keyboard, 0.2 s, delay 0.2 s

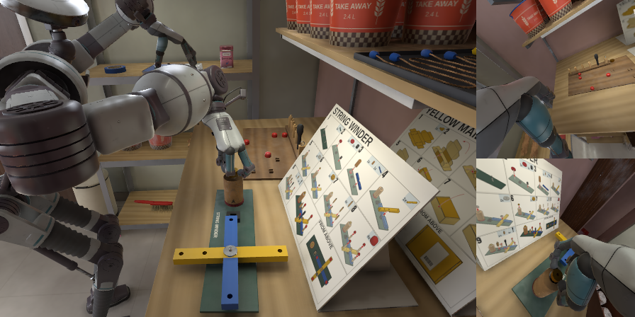R -26 405 670, 1 100 1, 32 0 -95, 5, tips 8 39 133, 41 74 135, 9 56 86. L -248 203 1147, 0 100 0, -91 0 -41, 119, tips 21 14 152, 30 -130 154, 6 -130 154. Camera 1406, -1 47 88, 100 2 0

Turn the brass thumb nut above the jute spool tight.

R> x5 thumb 1 -1 0 index -1 1 0
